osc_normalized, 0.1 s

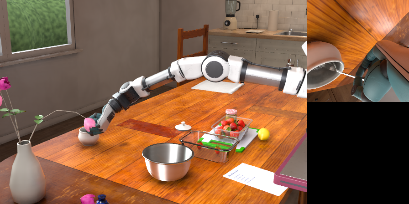R 1154 224 96, 88 40 -25, -47 62 -63, 0, tips 18 38 106, 19 50 108, 7 45 62, -10 43 55. Camera 103 1327 643, 52 -81 -28, -84 -54 0

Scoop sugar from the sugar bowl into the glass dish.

[0.005, -0.003, -0.024, -0.096, -0.051, 0.011, 0.99, 0.000, 0.000, 0.000, 0.000, 0.000, 0.000, 0.000, 0.000, 0.000, 0.000, 0.000, 0.000]
